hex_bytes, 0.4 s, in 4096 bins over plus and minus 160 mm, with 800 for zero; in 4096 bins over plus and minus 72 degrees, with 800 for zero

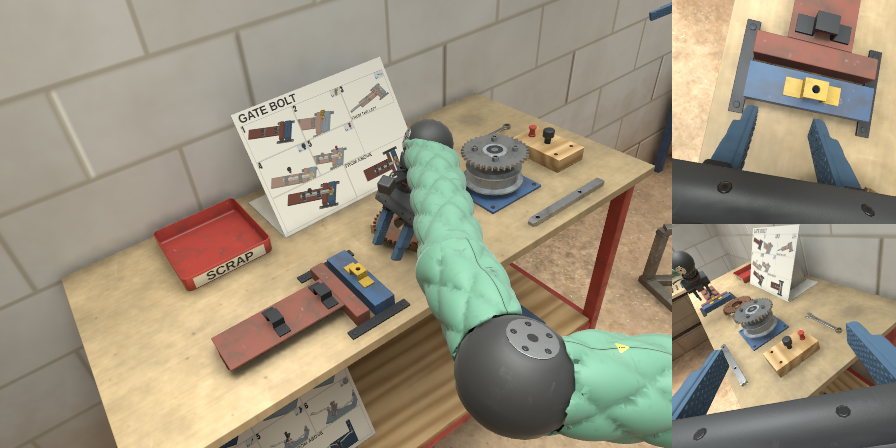R 715 475 1240, -96 27 -7, -5 8 100, 110. L 20 665 762, -41 87 -26, -54 0 84, 48. Base. Camera 767, -7 62 78, 99 12 0

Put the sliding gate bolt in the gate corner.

8017FF8008008008000003D659153780474A7FB93C800800800
